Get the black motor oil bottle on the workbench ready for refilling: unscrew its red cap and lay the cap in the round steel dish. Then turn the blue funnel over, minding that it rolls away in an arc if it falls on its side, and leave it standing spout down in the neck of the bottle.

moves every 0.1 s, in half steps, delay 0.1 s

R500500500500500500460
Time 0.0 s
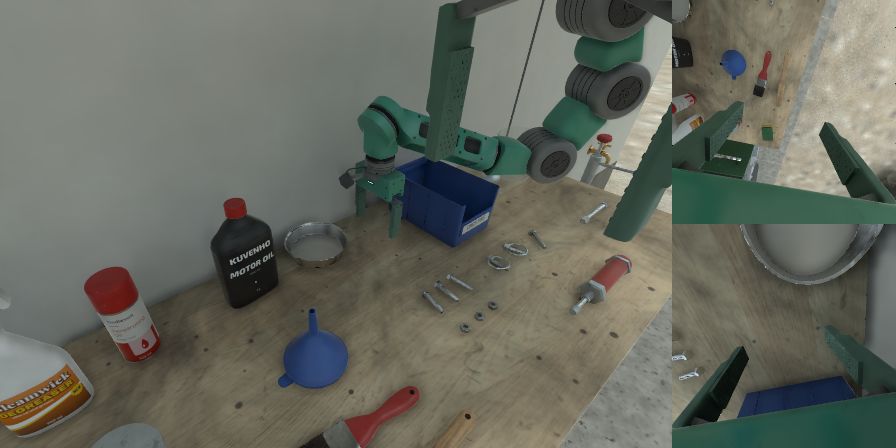C536 R521628424500600500440500580104e613588433 L525529296500600500561500420104e613491319

R496492488500500500460
R488482470499502502460
R477466445498502506500
R468452423495504507462
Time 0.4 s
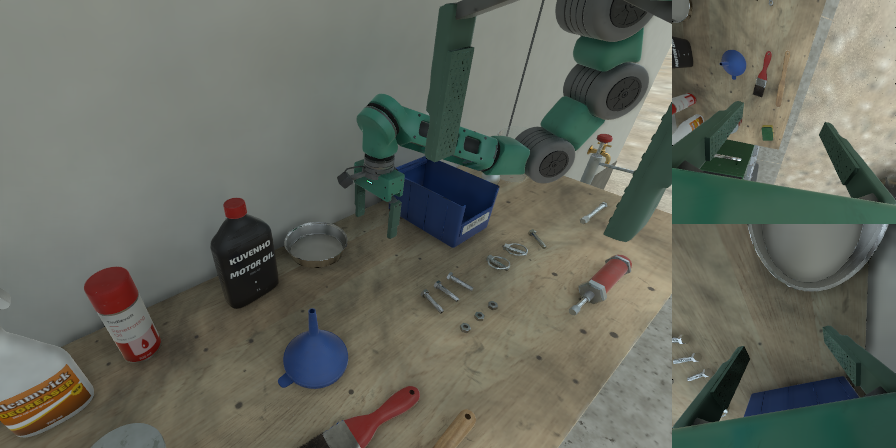C536 R520625420499600500440500580096e611587432 L525529296500600500560500420104e613491319

R462442407495504507500
R457436401495504507500
R457434401495504507500
R458434399495504507500
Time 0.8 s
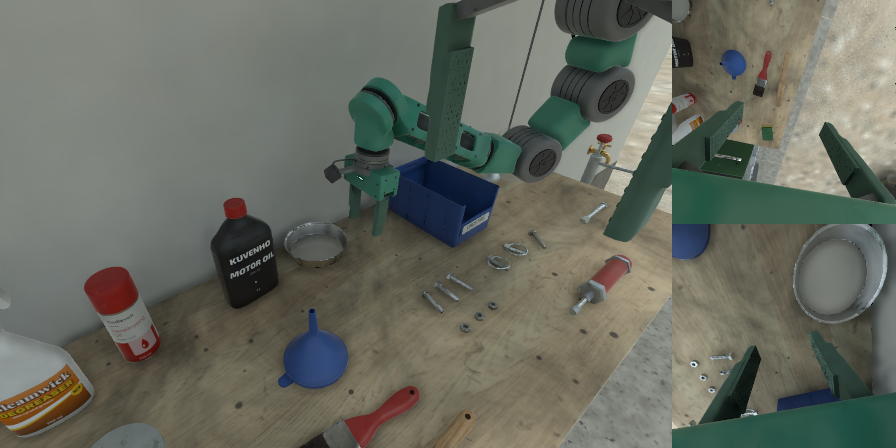C536 R511613401494600497443499582062e601585429 L525529296500600500560500420104e613491319

R458434399494504509500
R457434401493504508500
R457434401493504508500
R456432401494504509500
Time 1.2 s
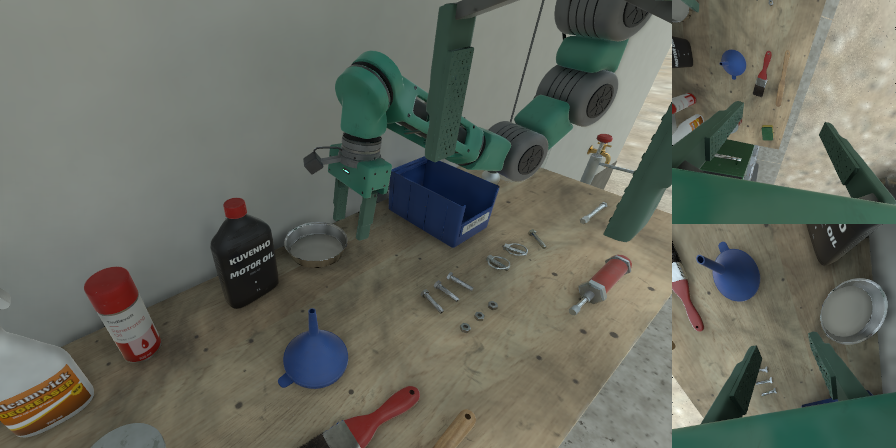C536 R502599379489599493445499584062e588579420 L525529296500600500560500420104e613491319

R457432401495504507500
R457432401495504507500
R459436408494504509500
R461440414493504508500
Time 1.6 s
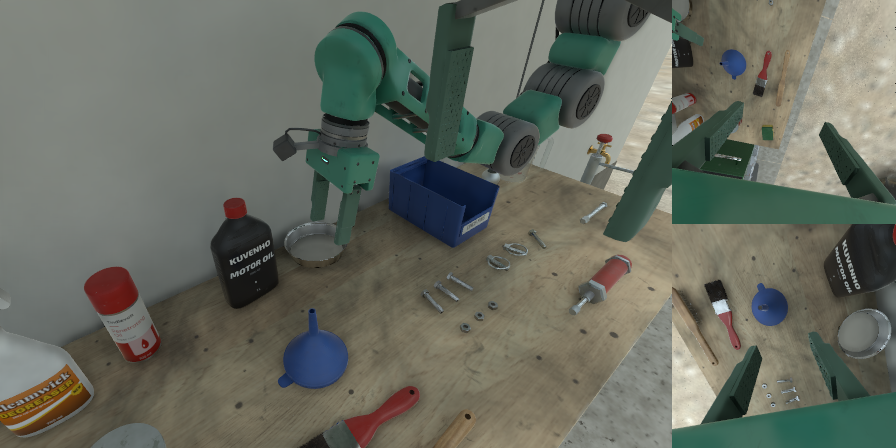C536 R493584358483598491448499585062e576570408 L525529296500600500560500420104e613491319

R469452432
R477466454496502505500
R487484478
hold
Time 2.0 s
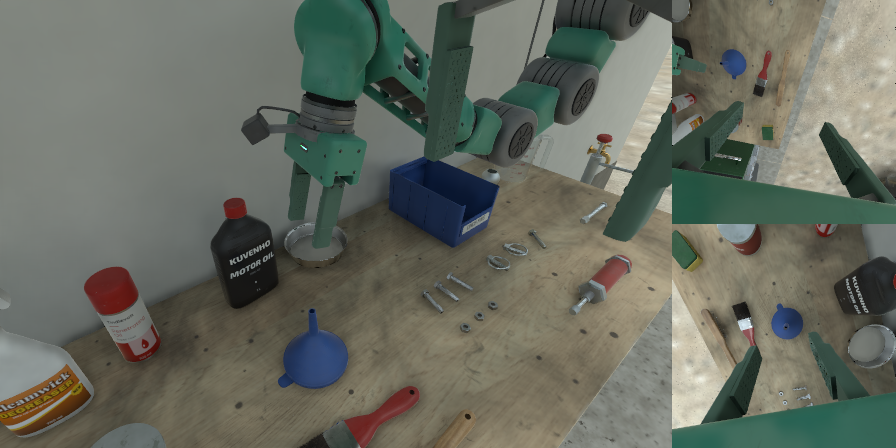C536 R487575345479597488450500586062e568561400 L525528296500600500560500420104e613491319

R500500500
R500500500
hold
B500496500
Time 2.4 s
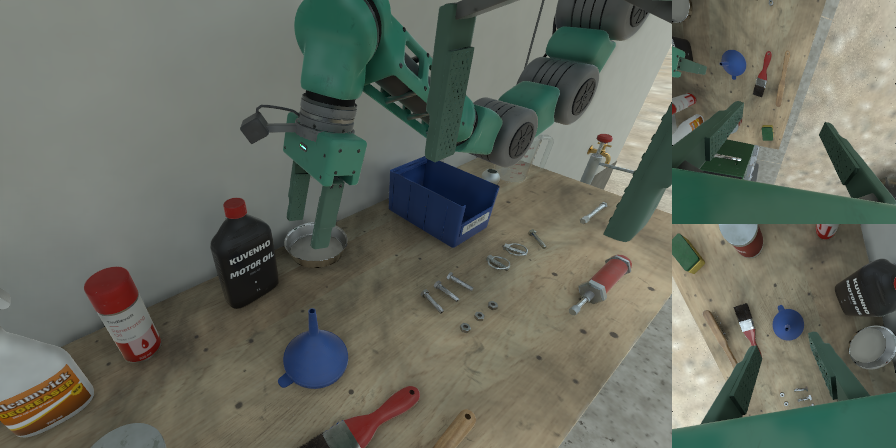C536 R487575345479597488450500586062e568561399 L525529296500600500560500420104e613491319

B500486500
B500471500
B500458499
B499448499
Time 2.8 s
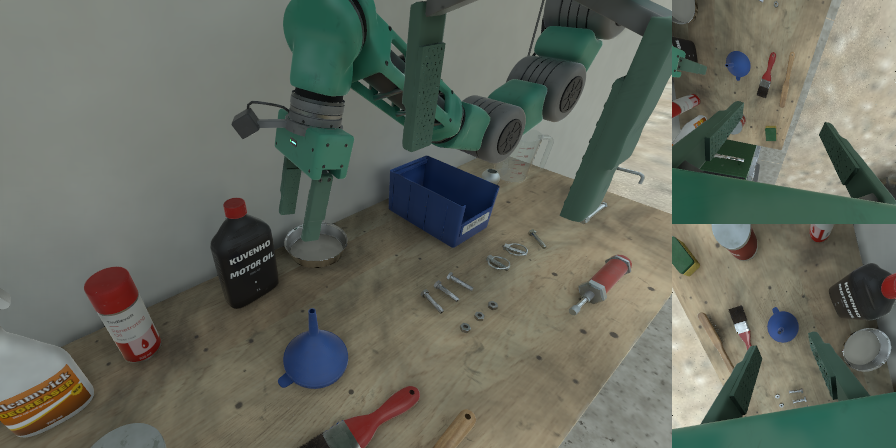C536 R482575351479597488450500586062e564561404 L520529302500600500561500420104e610491324

B499442500
B499438500
B500440499
B500445499
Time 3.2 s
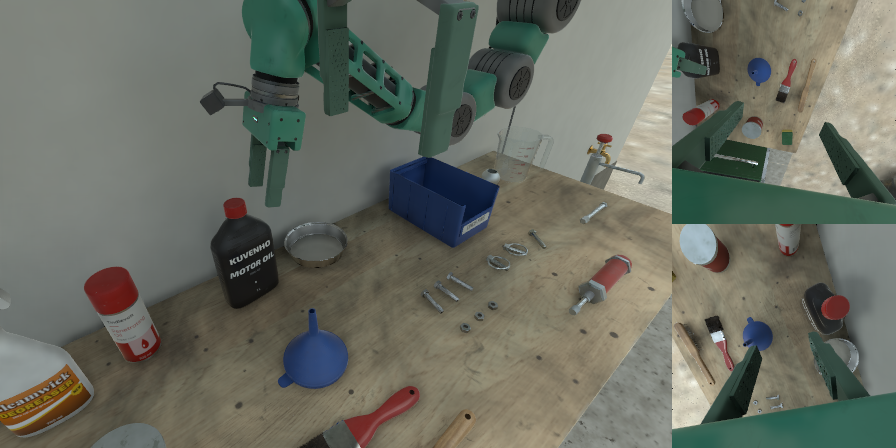C536 R467575372479597488450500586062e550561424 L505529323500600500560500420104e595491344

B500453500
B500465500
B500479500
B500492500
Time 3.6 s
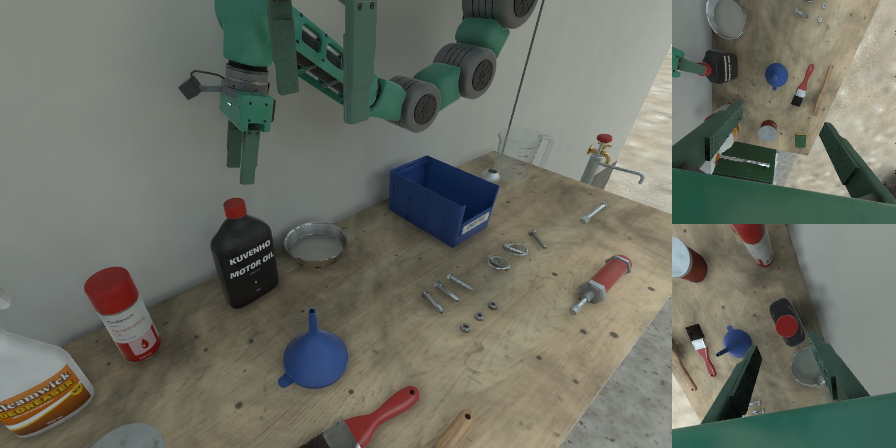C536 R455575388479597488450500587062e537561440 L493529339500600500560500420104e582491360

hold
hold
hold
hold
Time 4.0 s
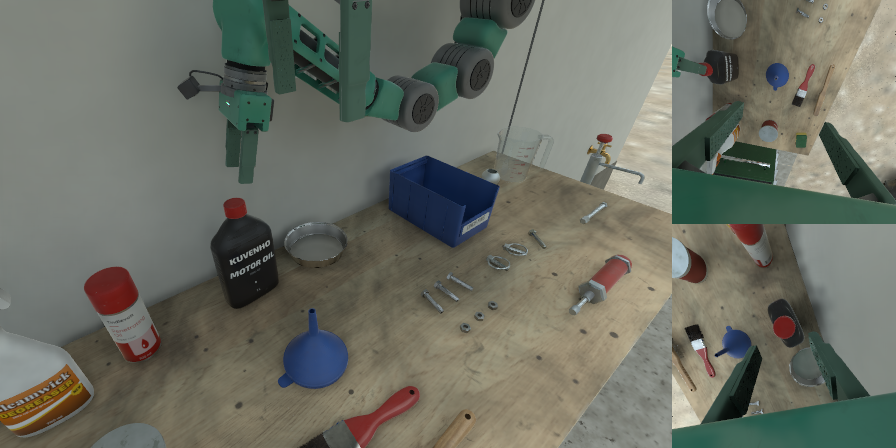C536 R455575388479597488450500587062e536561442 L493529339500600500560500420104e581491362

hold
R500504500500500500492
R494522498
R491542496
R487560495
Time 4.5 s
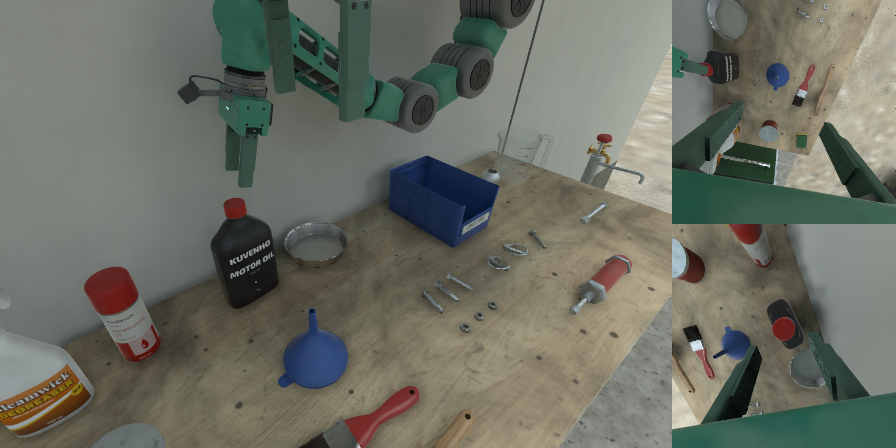C536 R454578388479597488450500587062e536561442 L493529339500600500560500420104e581491362

R486566492
R488562493
R490544494500500500478
R494524498
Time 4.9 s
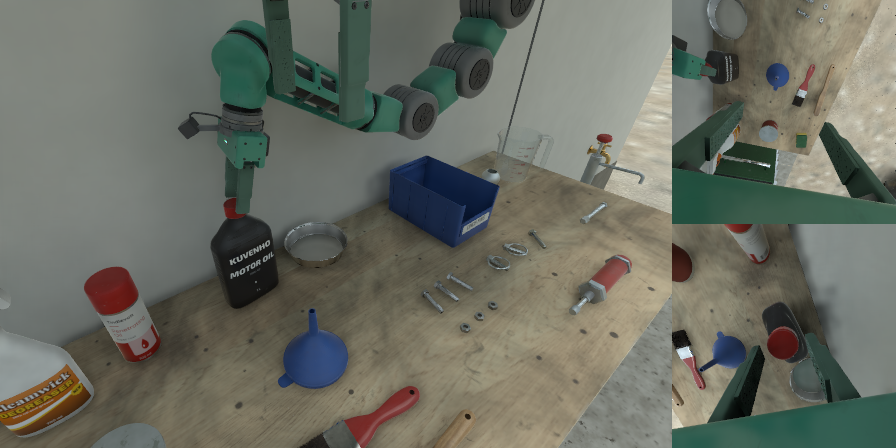C536 R452591386479597488450500587053e537565443 L493529339500600500560500420104e581491362

hold
hold
hold
hold
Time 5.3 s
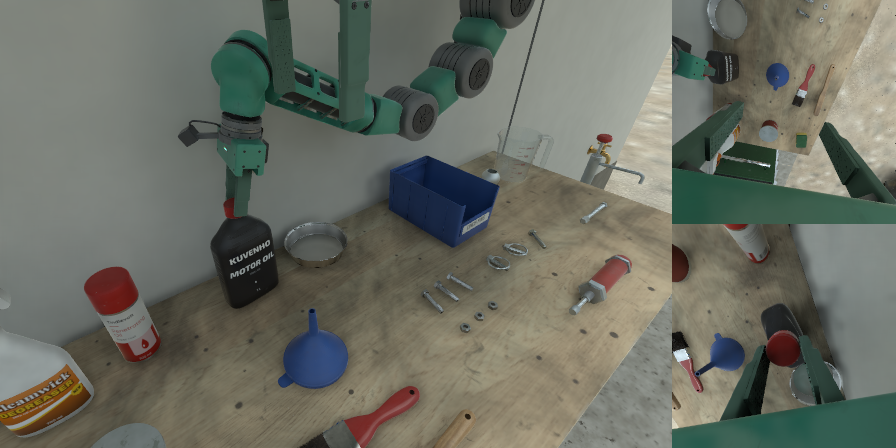C536 R451592386479597488450500587039e537566443 L493529339500600500560500420104e581491362

hold
R500500500500500500490
hold
hold
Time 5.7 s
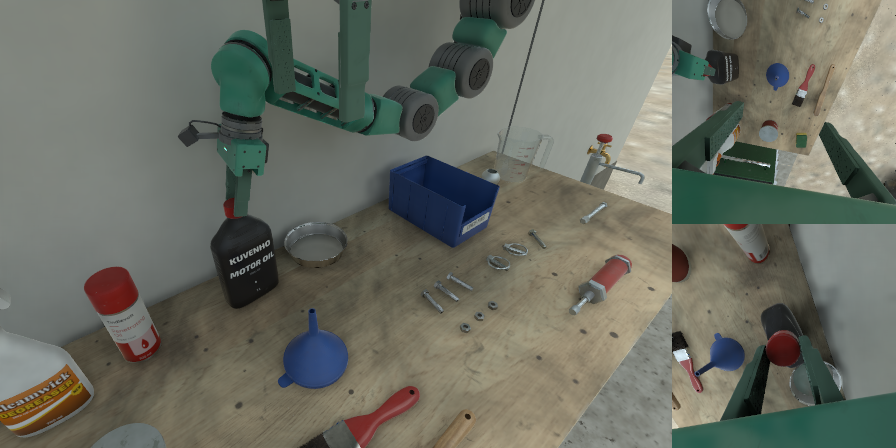C536 R451593386479597488450500586038e537566443 L493529339500600500560500420104e581491362

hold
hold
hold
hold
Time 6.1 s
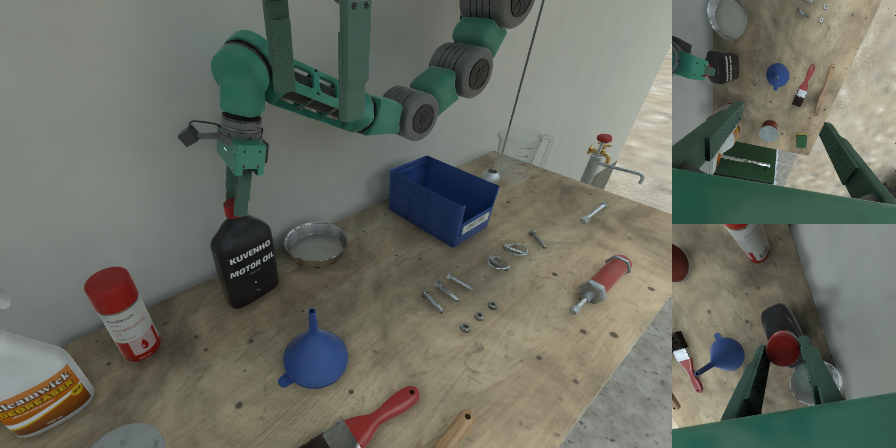C536 R451593386479597488450500586038e537566443 L493529339500600500560500420104e581491362

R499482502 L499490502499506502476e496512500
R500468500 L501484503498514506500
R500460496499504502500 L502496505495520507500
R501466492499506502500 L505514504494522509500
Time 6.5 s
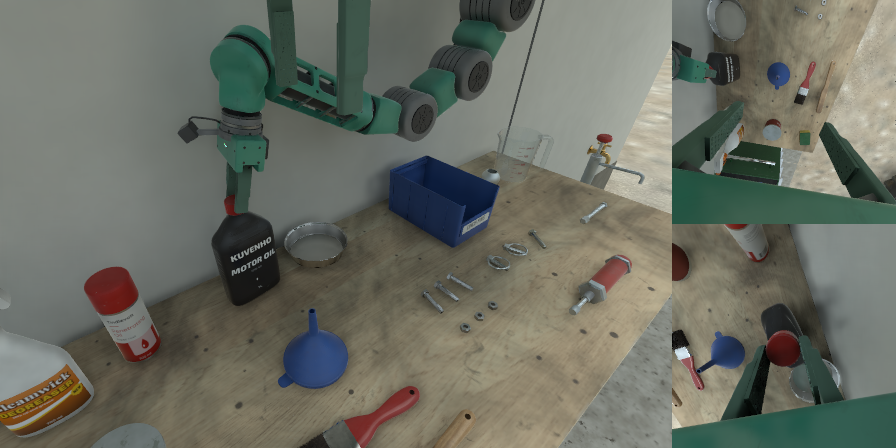C536 R452590386480597488450500587039e536566442 L493527339498600499555500416104e581493362

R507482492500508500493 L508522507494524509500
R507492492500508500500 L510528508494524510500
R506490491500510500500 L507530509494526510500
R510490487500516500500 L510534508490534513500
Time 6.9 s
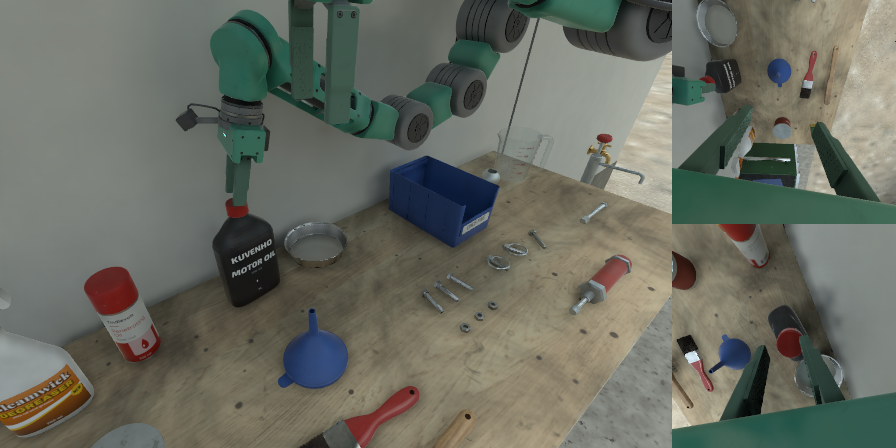C536 R453586385478597489455500590039e534570439 L493532341493600496539499408080e580511363

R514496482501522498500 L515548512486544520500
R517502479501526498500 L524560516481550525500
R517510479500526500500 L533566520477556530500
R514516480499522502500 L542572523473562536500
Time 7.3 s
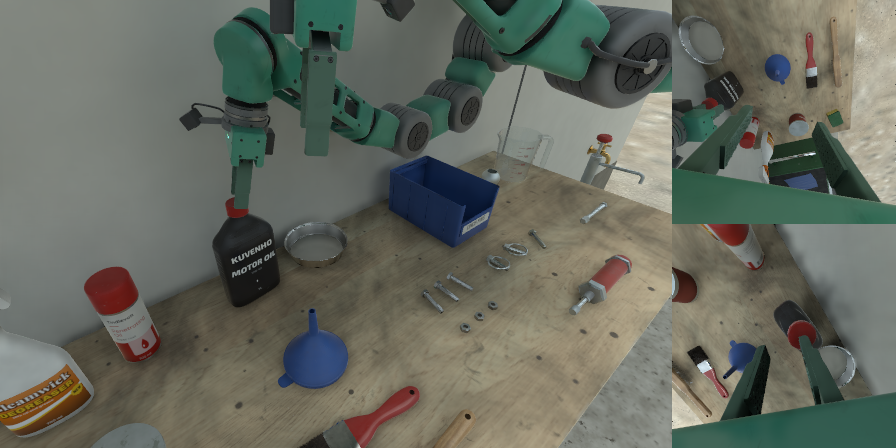C536 R456585381477597493471500596036e533573435 L491541342488599492508493401080e579524364

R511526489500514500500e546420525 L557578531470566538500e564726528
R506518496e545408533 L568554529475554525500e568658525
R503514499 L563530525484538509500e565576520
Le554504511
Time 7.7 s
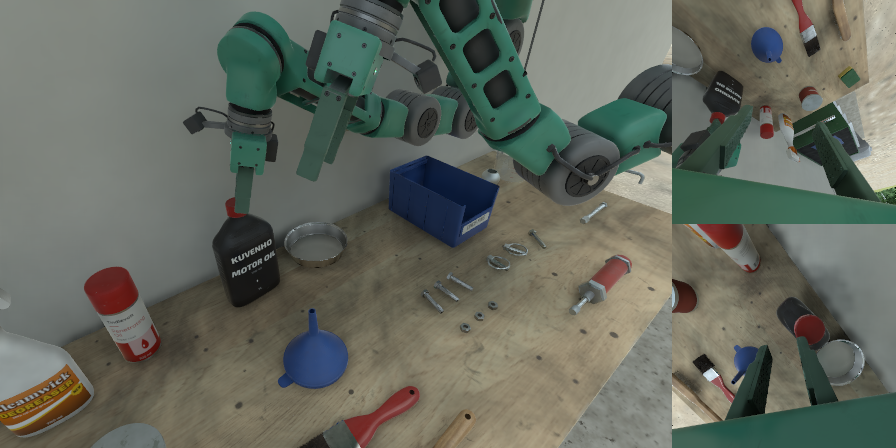C536 R457587378477597496479499598033e537566435 L493552345461591483478473406080e580560367

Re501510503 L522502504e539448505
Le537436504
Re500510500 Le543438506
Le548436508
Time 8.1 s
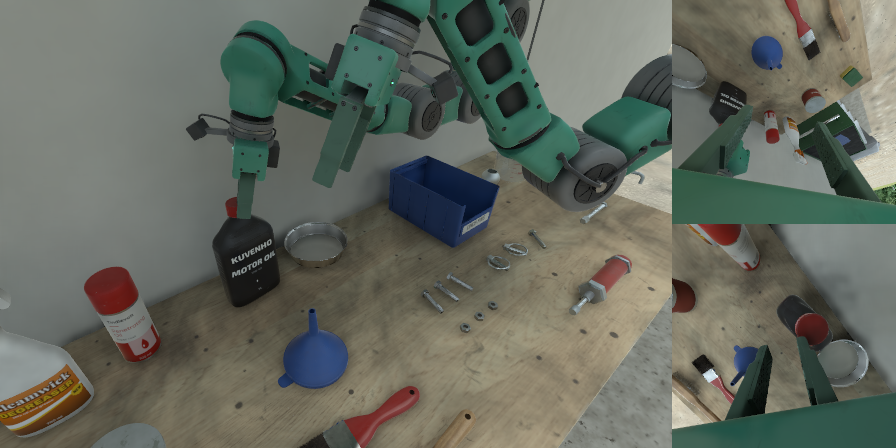C536 R457588378477597495479500598033e539563437 L497553346464592484474474407080e585563368

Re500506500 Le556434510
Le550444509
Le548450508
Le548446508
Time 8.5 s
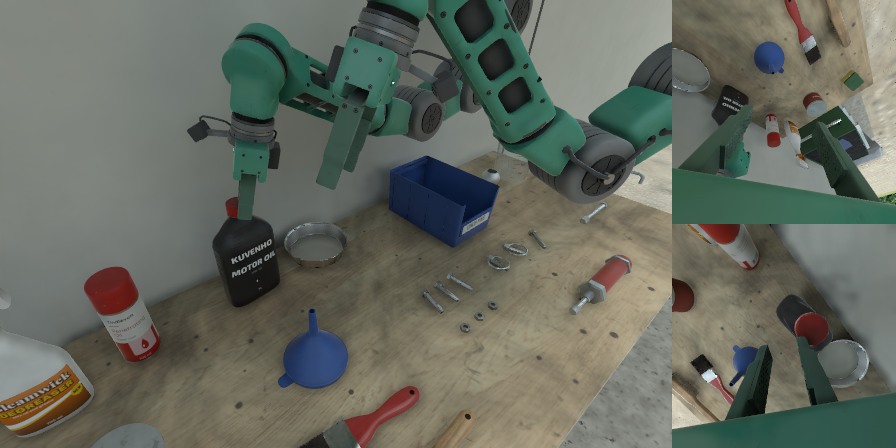C536 R457589378477597495479500598033e539564437 L498554346467593485474475407080e586560368

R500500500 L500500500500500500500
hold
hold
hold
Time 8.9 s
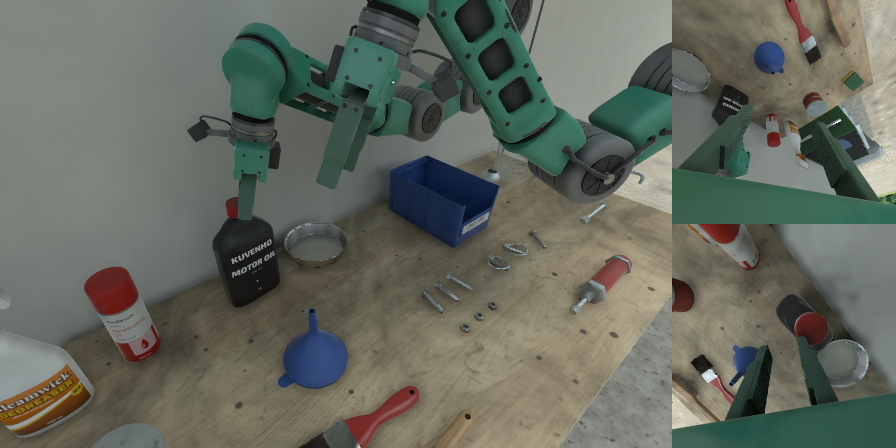C536 R457589379477597495479500598033e539564437 L498554346466593485474475407080e586560368

hold
R500498500500500500523
R499486504500496500500
R496474509500492500500
R489480522500480500500
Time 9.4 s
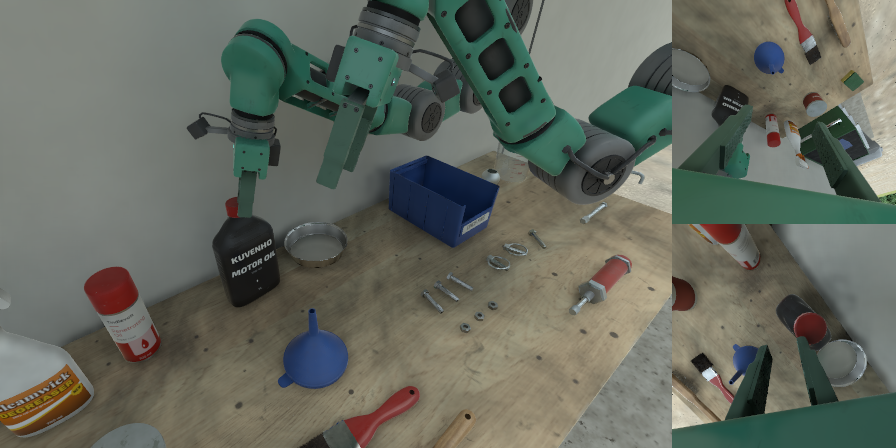C536 R457587379477597494477500597035e539564437 L498554346466593484474475407080e586560368

R485494533500466500500
R484504535500462500500
R484506528500466500500
R487520516500478500500
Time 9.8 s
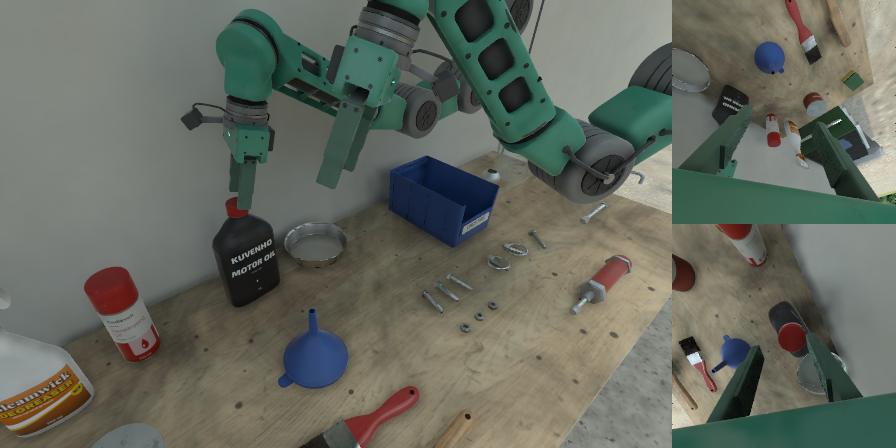C536 R454586385478597489456500590056e538564441 L498554346466593485474475407080e586560368

R488534508
R491538501
R493530497500500500476
R494518498
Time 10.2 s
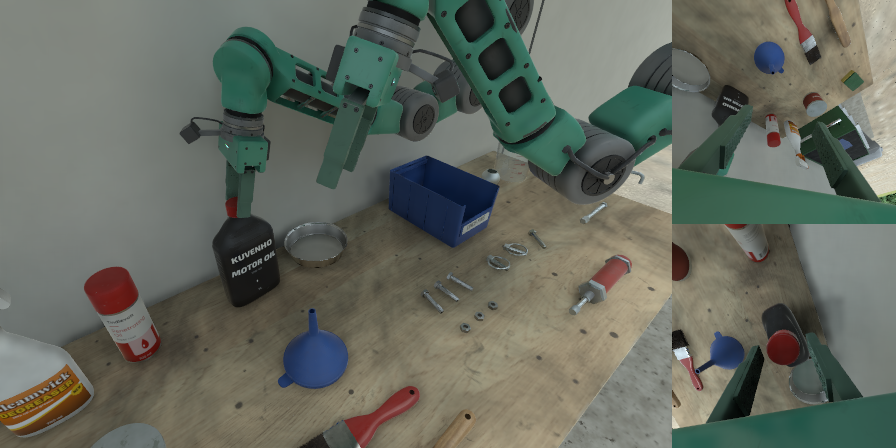C536 R452592387479597488450500586056e537566443 L498554346466593485474475407080e586560368

hold
hold
hold
hold
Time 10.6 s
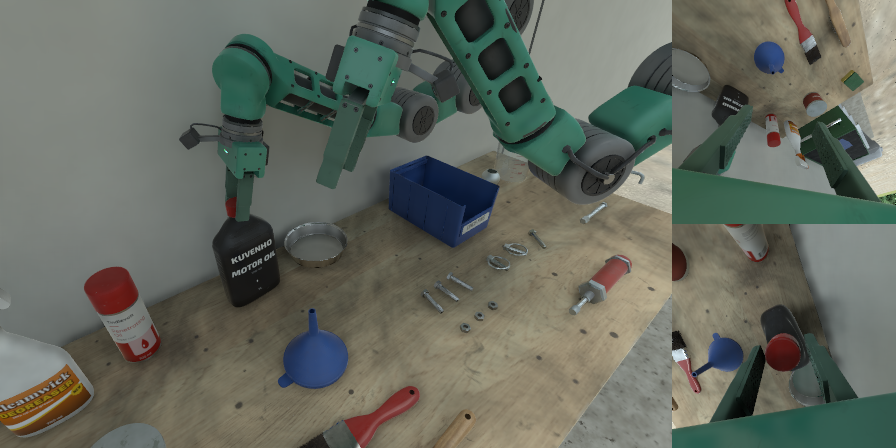C536 R451594387479597488449500586047e537567443 L498554346466593485474475407080e586560368

hold
hold
hold
hold
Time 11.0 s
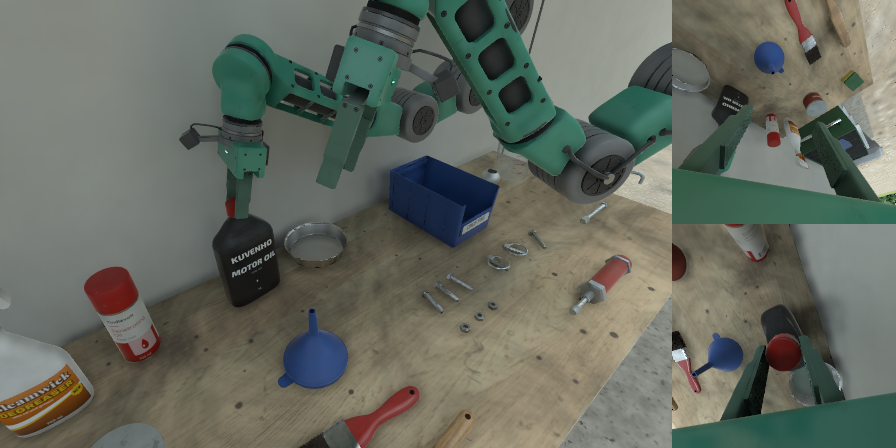C536 R451594387479597488449500586038e537567443 L498554346466593484474475407080e586560368

R500500500500500500490
hold
hold
hold
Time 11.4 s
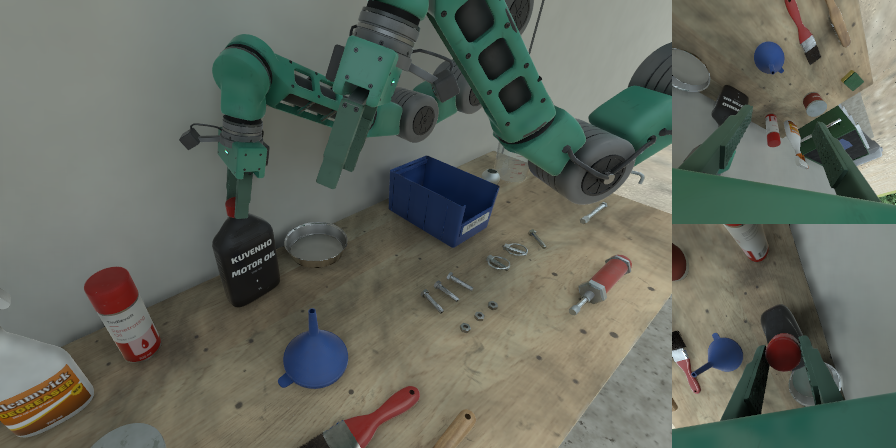C536 R451594386479597488449500586038e537567443 L498554346466593484474475407080e586560368

hold
hold
R500480500 L499512502495508502500
R501462498500502500500 L499526504490518504500
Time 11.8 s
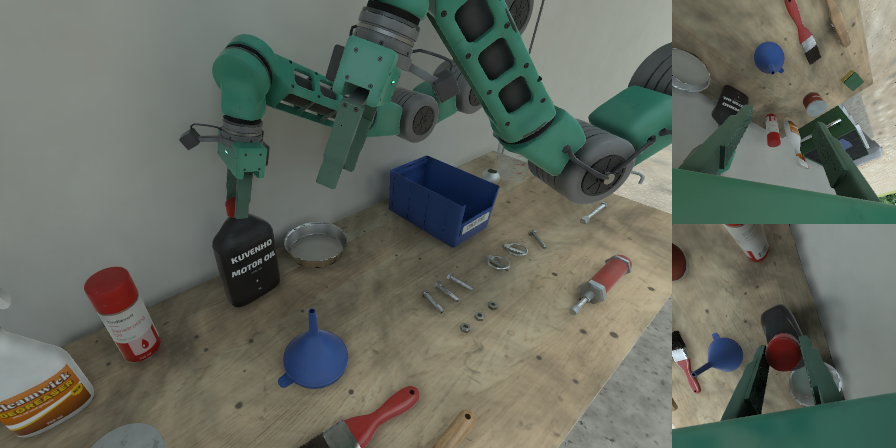C536 R451594387479597488449500586038e537567443 L497554346466593484474475407080e586560368

R504448491499510502500 L497548507483530506500
R506446481499520502500 L494560509477540510500
R512464470497530501500 L496580511468550509500
R516484465498536499500 L495586513461554510500
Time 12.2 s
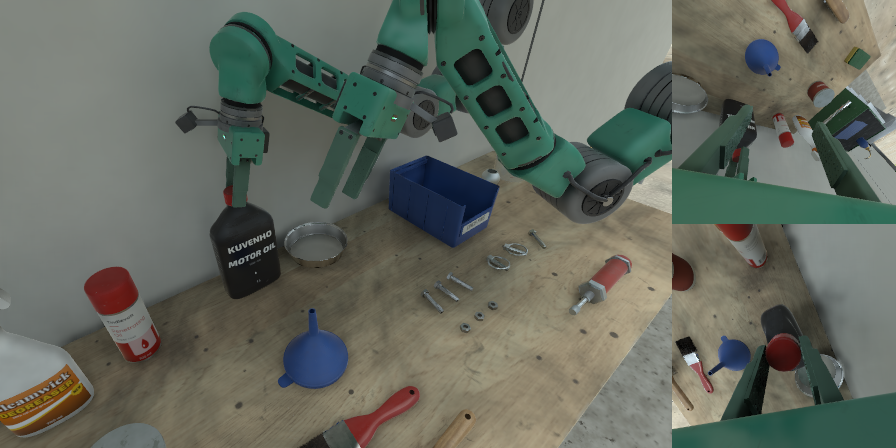C536 R453586384478597491459500591038e537564441 L497565348457588481454460421080e592570371

R514504469500536500500 L494588515459556512500
R512510475499530502500 L493588517457554511500
R506522485499518502500 L493584519453552509500
R502530494 L490584524450550508500
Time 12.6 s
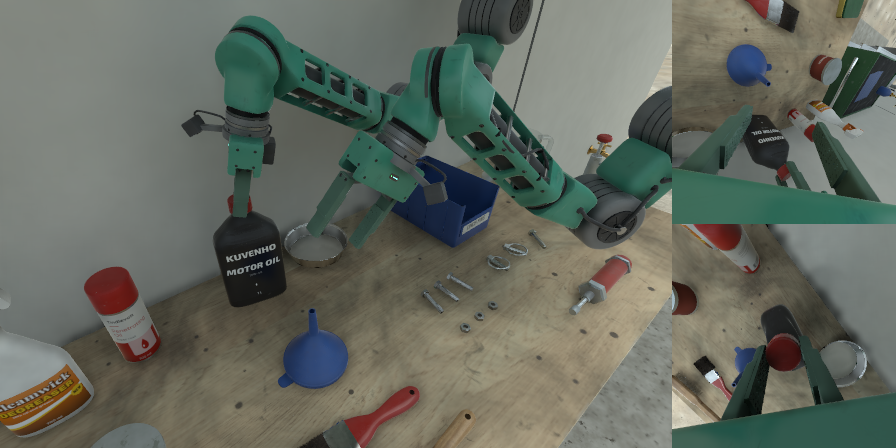C536 R456588378476597495481500598038e538563436 L496584351442578475433437460080e607587375

R500528500 L486580529448548507500
R498524499500500500524 L484574535448546507500
R496512499 L480572539446542506500
L477570547443540508500
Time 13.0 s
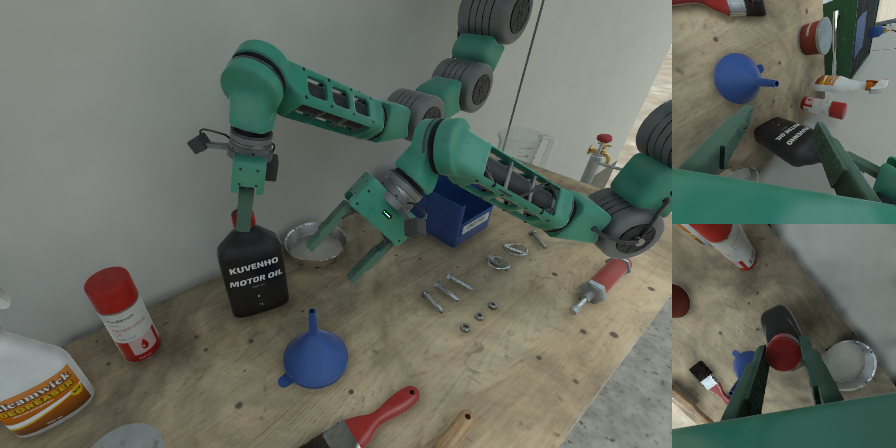C536 R456594378477597496483500598038e539566437 L493600358429564471431429511080e623597380

L477566551441538507500
L477558553438536503500
L474538554438532503500
R502498501 L471514555436530503500
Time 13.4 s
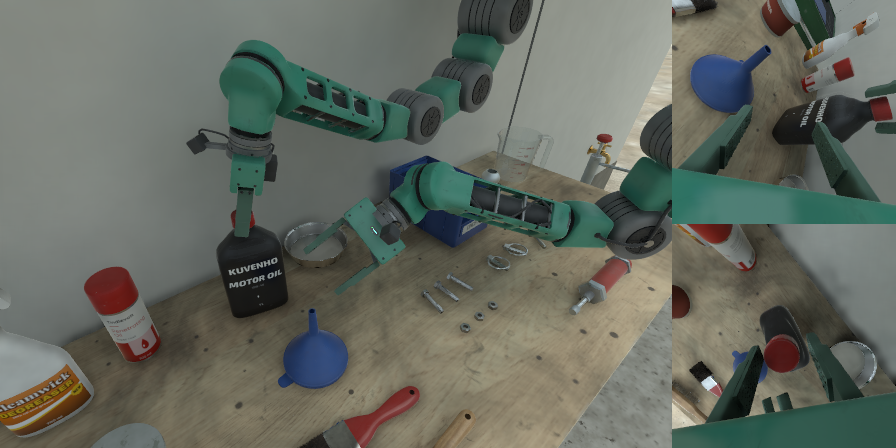C536 R456594378477597496483500598061e539566437 L489614369419548467442443558080e632600383

R504478500 L470484555435528502500
R506458500501498498500 L468456554436524503500
R504454500505488483500 L467442549441520502500
R502464501510480470500 L471446540450514502500
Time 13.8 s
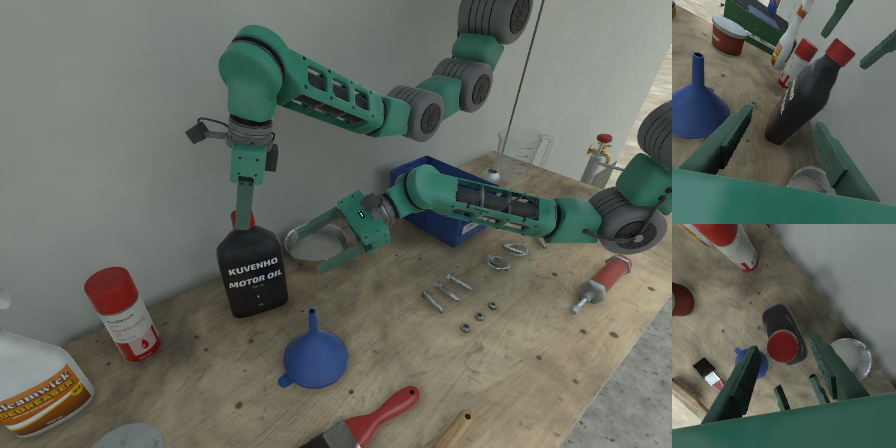C536 R457588378478598496481500598062e538564436 L482609381412530465457477588080e631600386

R500470500509478467500 L478456528462510502500
R502482501506484474500 L486470518476506501500
R504496501501492486500 L497488507
hold
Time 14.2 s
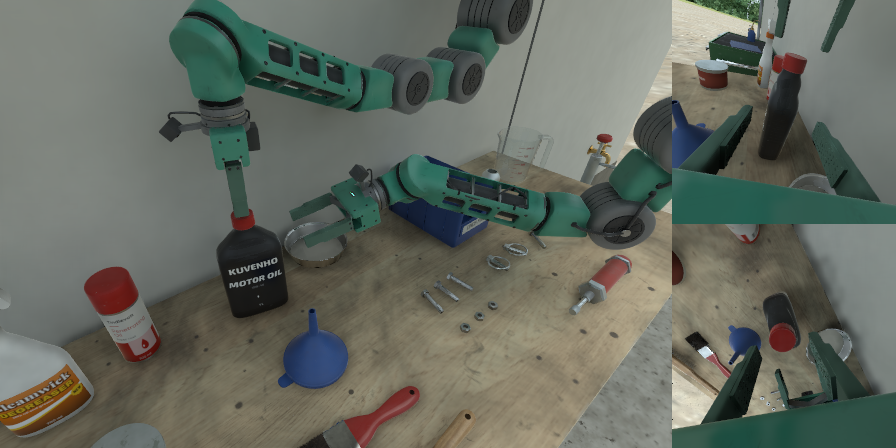C536 R457584378499600500468500595062e530548433 L478601386409521464463500593080e628598388

R500500500 L500500500
hold
hold
hold
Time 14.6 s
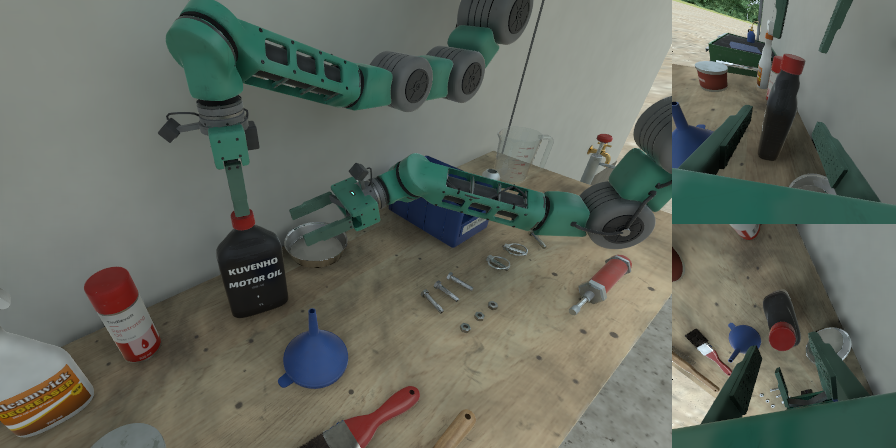C536 R457583378500600500468500595062e529547433 L478601386409521464463500593080e627598388

R501520498500500500492 L487508495500500500494
R500540496 L472516489
R501550498 L454524480
R500542500 L445530476
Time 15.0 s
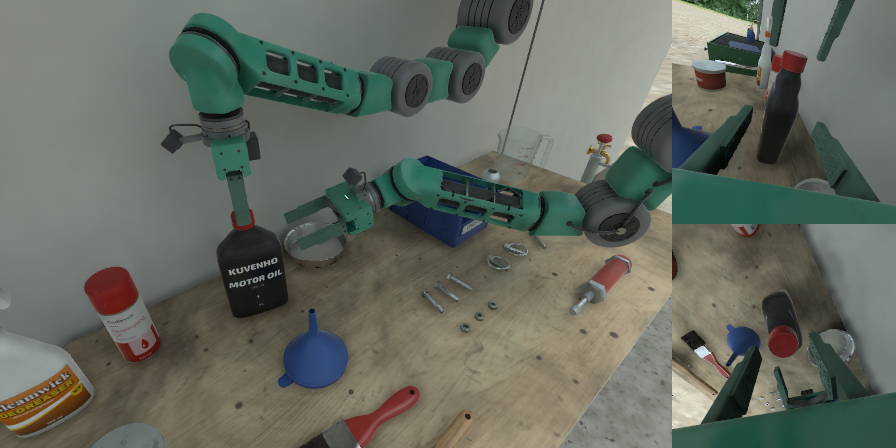C536 R457589378500600500468500595062e529549433 L474603385409521464463500593076e625597388

R500526500 L439534476
L439534476
R498498499 L439534476500500500500
L444532478
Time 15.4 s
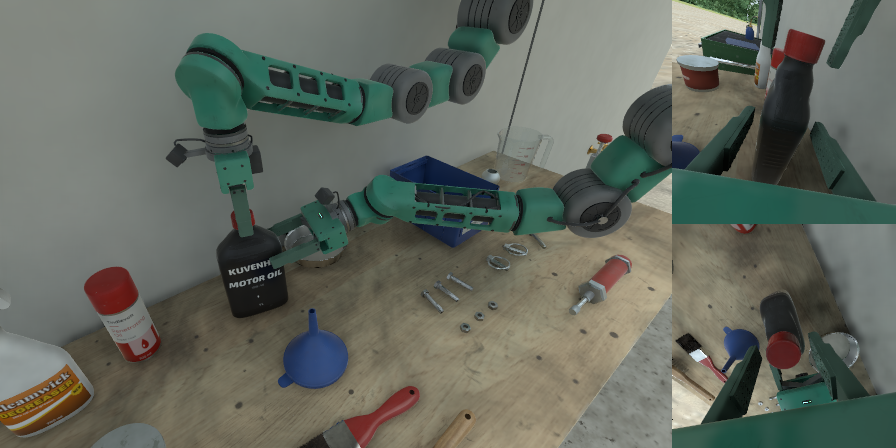C536 R457593377500600499468500595060e530553433 L461610379409521464463500593074e614591388

L457526483
R500500500500500500478 L474518490500500500476
L487510495
hold
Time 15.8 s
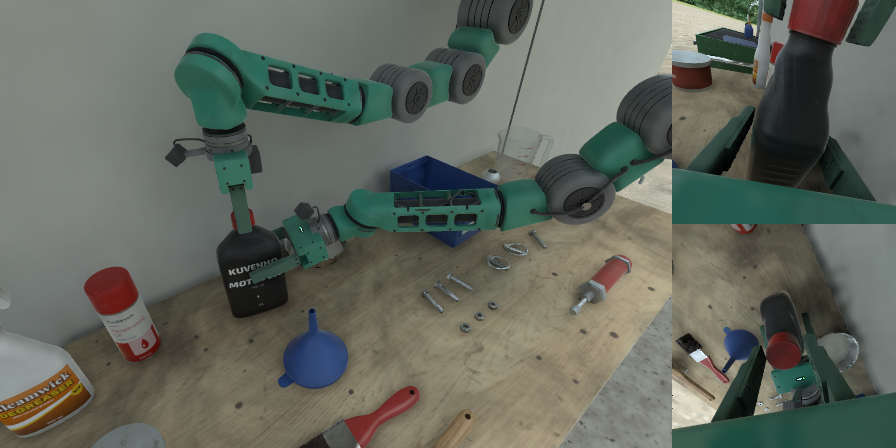C536 R457593377500600500468500595046e530553433 L453615376409520464463500593074e603584388

hold
hold
hold
R500500500500500500491
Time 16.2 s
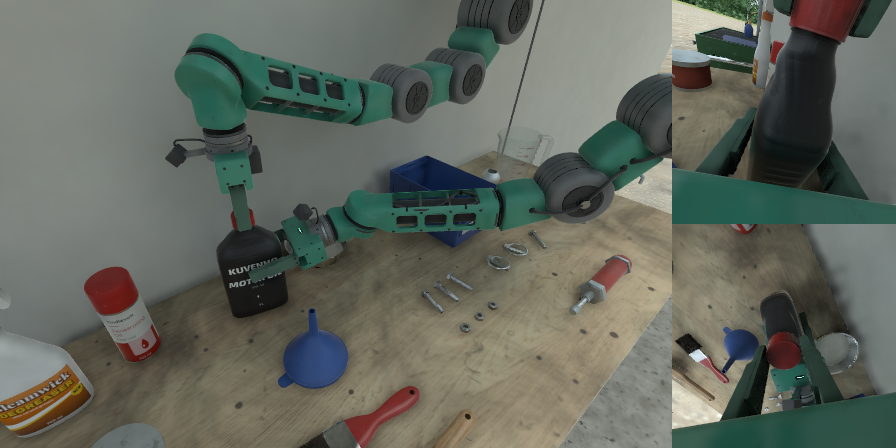C536 R457593377500600500468500595038e530553433 L453615376409521464463500593061e602583388

hold
hold
hold
L499500502500500500490
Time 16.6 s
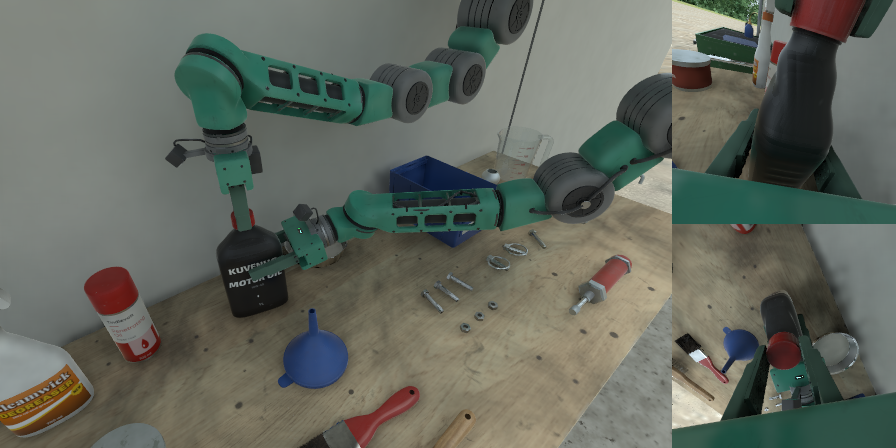C536 R457593377500600500468500595038e530553433 L453615376409521464463500593056e602583388

hold
hold
hold
hold
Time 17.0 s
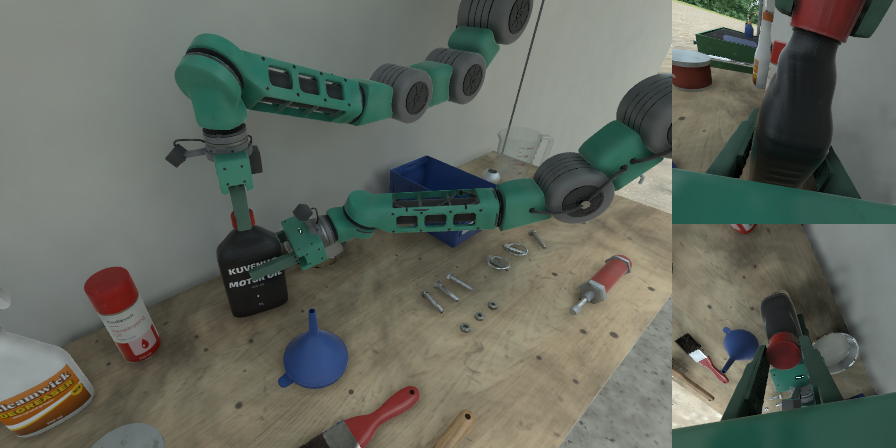C536 R457593378500600500468500595038e530553433 L453615376409521463463500593055e602583388

hold
hold
R500500500500486500500
R500500500500470500500 L501500503500500500504
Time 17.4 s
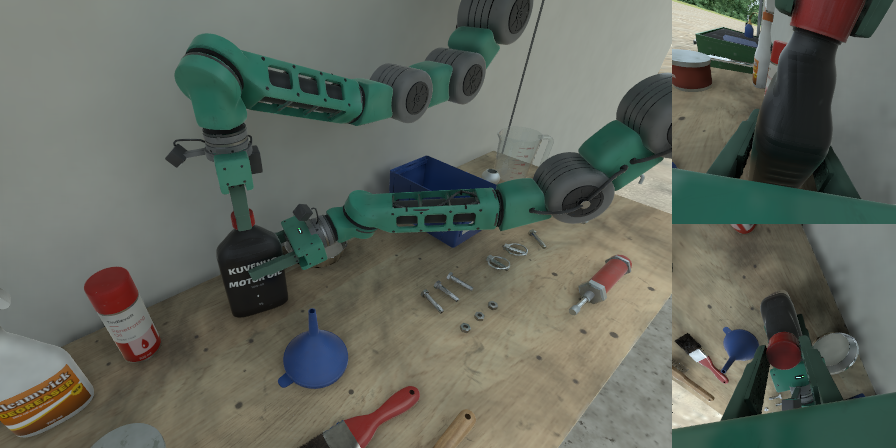C536 R457593377500600500467500594038e530553433 L453615376409521463463500593054e602583388

R499500502500450500500
R497500501500430500500
R498500499500408500500
R498500499500392500500 L499500502
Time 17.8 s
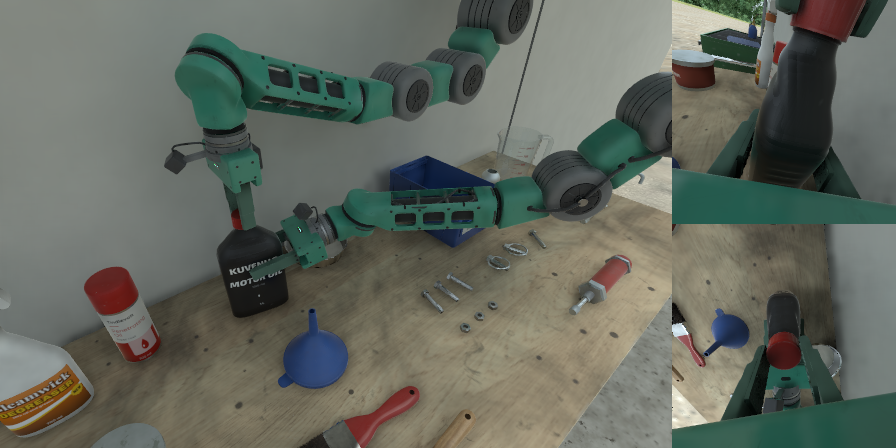C536 R457593378500600500435500576038e530552433 L453615376410521461460500592054e602582389

R500500500500388500500
R500500500500390500500
R499500502500390500500e504478501
R499500502500390500500 Le500502500
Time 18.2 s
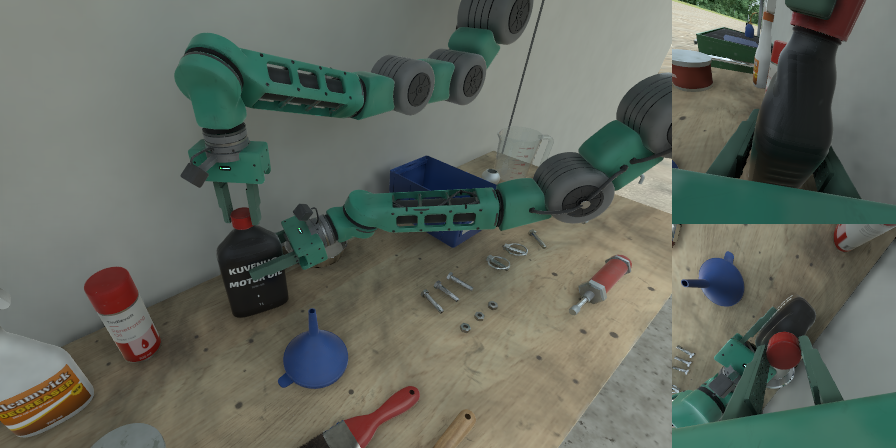C536 R457593377500600500400500505038e531549434 L453615376409521463462500593055e602583388

R497500501500390500500
R500500500502392501500
R500500500499390502500
R500500500499390502500
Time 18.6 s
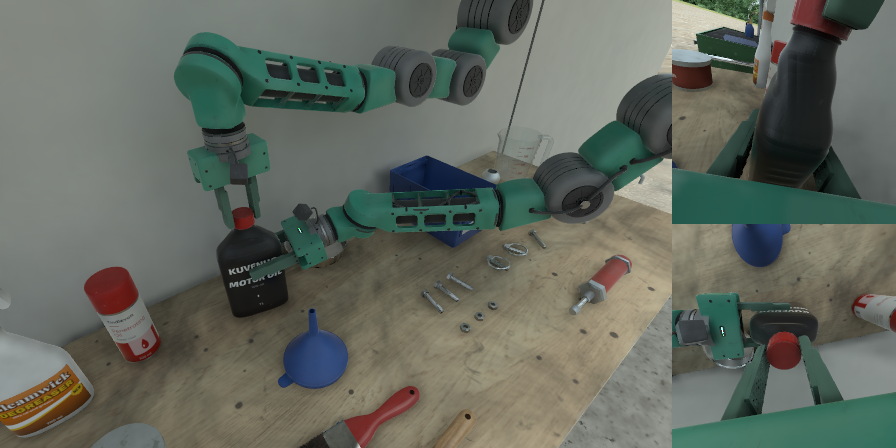C536 R457593377500600500427500431038e531545434 L453615376409521463462500593055e602583388

R497500501500392500500
R498500499500392500500
R498500499499392502500
R500500500499390502500
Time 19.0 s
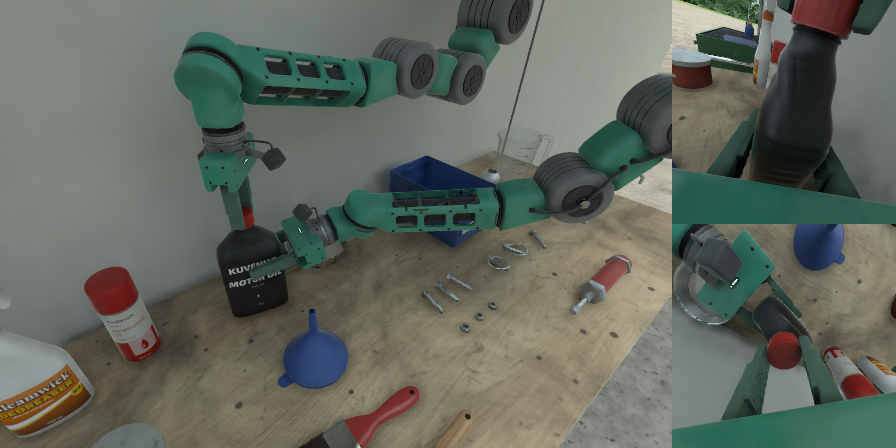C536 R457593378501600500499500400038e531541434 L453615376409521463462500593055e602583388

R500500500500390500500
R498500499500390500500
R498500499500390500500
R500500500500390500500
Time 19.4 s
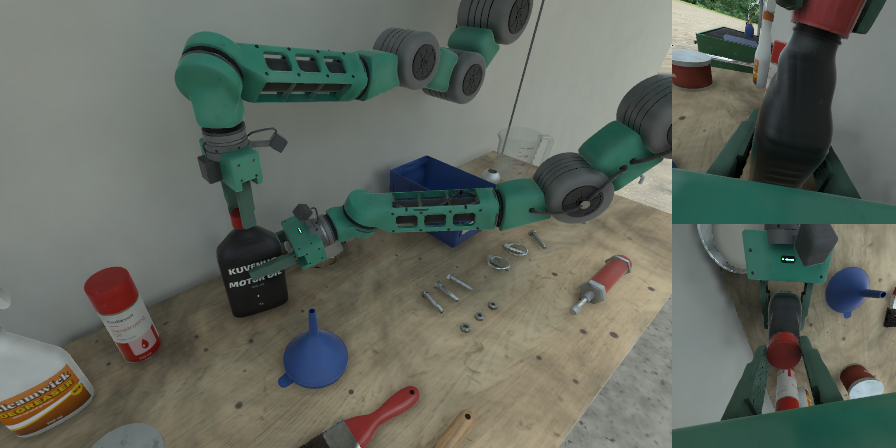C536 R457593378500600500571500430038e532537435 L453615376409521463462500593055e602583388

R500500500500390500500
R500500500500390500500
R498500499500392500500
R498500499500392500500
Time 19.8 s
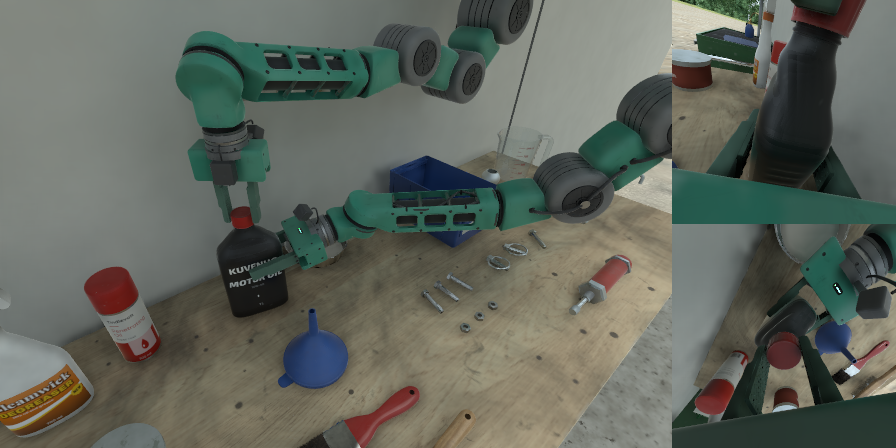C536 R457593378500600500600500502038e532535435 L453615376409521463462500593055e602583388

R500500500500390500500
R500498500500394500500
R500494500500414500500
R500490500500436500500
